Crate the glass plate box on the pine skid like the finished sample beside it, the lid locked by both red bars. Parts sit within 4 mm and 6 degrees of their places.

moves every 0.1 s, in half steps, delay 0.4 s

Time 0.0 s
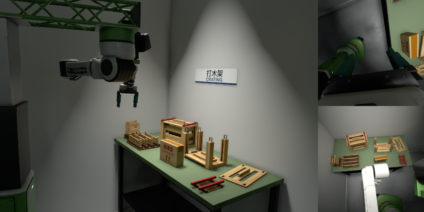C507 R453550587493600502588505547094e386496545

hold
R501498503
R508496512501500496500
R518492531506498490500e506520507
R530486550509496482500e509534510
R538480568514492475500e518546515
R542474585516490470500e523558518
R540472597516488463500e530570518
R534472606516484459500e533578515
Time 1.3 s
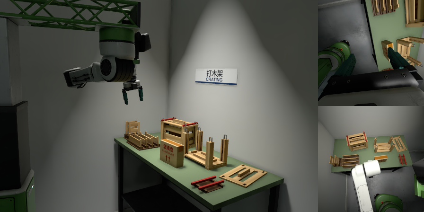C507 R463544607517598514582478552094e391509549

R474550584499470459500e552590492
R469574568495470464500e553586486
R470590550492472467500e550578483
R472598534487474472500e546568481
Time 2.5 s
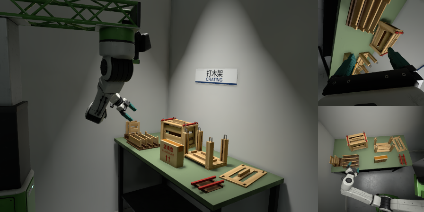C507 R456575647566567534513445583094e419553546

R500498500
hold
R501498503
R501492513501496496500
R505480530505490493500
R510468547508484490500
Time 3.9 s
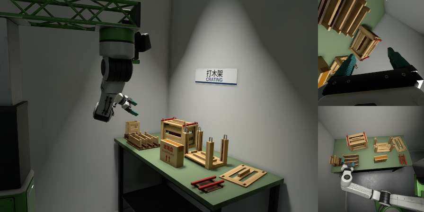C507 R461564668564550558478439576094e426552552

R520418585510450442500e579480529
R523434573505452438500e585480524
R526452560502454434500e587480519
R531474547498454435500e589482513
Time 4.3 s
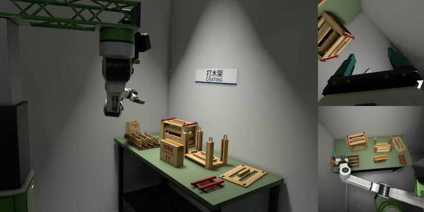C507 R465545689553525581438446557094e438547560

R538496534495456436500e590482507
R546516520492460439500e589482503
R553534508488462442500e587482497
R560546495485464445500e582484493
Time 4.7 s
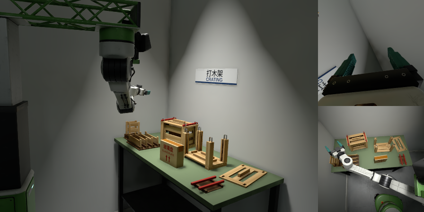C507 R470532703529504596406481530094e455542565

R566558485483468450500e577484489
R567562477483472457500e570486486
R565560470484476464500e560490485
R561554470486480471500e551490485
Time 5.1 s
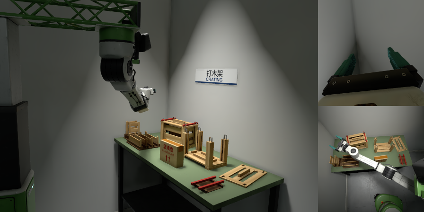C507 R481536707503504600403525502094e473539566

R552544471488484476500e541490488
R542536475490488481500e531492491
R529524481492492488500
R514512491
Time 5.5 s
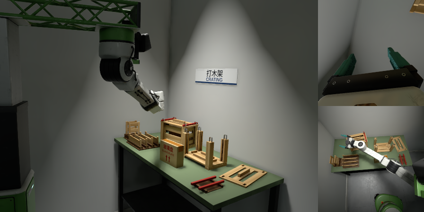C507 R494549702487517598416551480094e487536563

R503502497498498499500
hold
R500498500
hold
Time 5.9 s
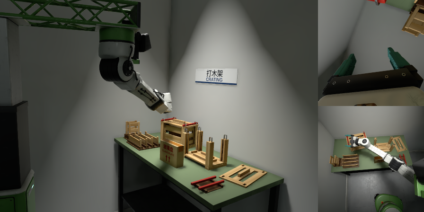C507 R502556697482525595425558470094e494535561

hold
R496494499501498496500
R490476498501490487500
R478456496499478474500
R473440487496466460500
R474446473489458446500
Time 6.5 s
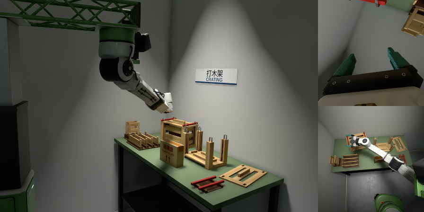C507 R502556697481526595425558469094e495534561

R492462454479456432500
R520488433468458421500
R560512412457466417500e564420480
R602526398451476417500e559422476
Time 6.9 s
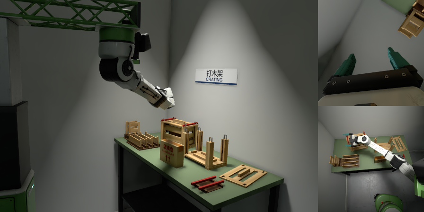C507 R498548696473530591441570459094e499529561

R633526391448488420500e551426473
R646518389449496427500e543430472
R634506400457504440500
R607498419467506457500
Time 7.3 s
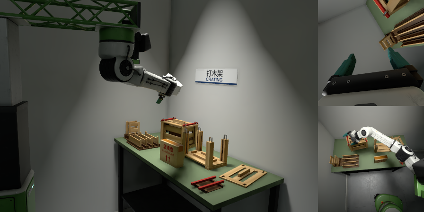C507 R502544683474564573497575434094e512513558

R566496451480504475500
R528496479490502487500
hold
hold
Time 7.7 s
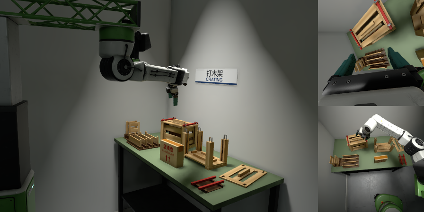C507 R530548661511589545531540414094e522499552

R500500500
hold
R500504500e500506500
R500516500e500518500
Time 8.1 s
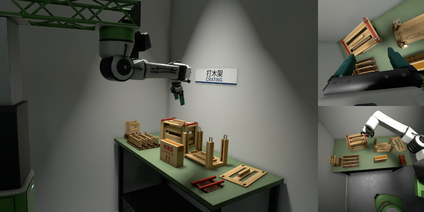C507 R538548655523590536534528410094e524496551

R500532500e500532500
R498544499e500542500
R498548499e500546500
R500546500e500544500
R500540500e500540500
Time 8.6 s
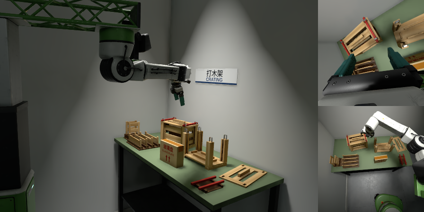C507 R538549655523590536534528410094e524497551

R500536500e500538500
R500536500e500538500
R500534500e501538498
R500524500e500532500
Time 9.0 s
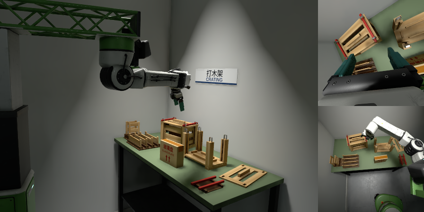C507 R538559655523590536534528410094e524507551

hold
hold
hold
hold
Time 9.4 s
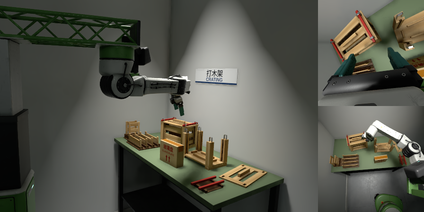C507 R538567655523590536534528410094e524515551

hold
R489504485498502495489
R476510469494504489465
R458514449488504480500
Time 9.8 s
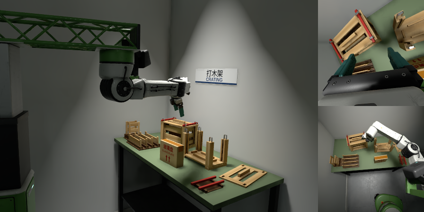C507 R538568655523590536534528410094e524517551

R446518436485506473460
R440518427482506469460
R442518428481506471460
R455514444485506479460
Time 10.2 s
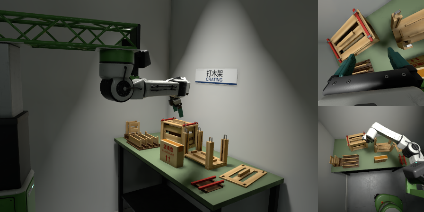C507 R536569652527590534533525409094e525516549

R468508462489504485464
R484504481
hold
hold
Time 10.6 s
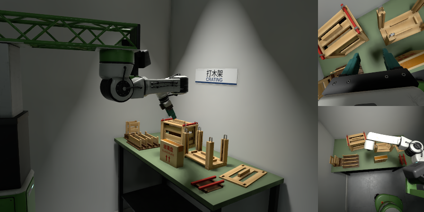C507 R524573638546586522533507406062e526512548

hold
hold
hold
hold
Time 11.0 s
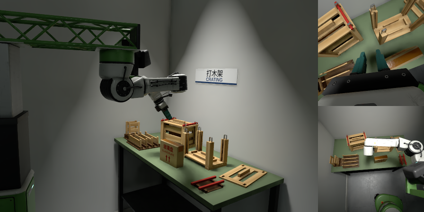C507 R520575633552584518532500405026e525511549

B500505503
B501513507
B501522511
B501530516
B502538520
B502544523
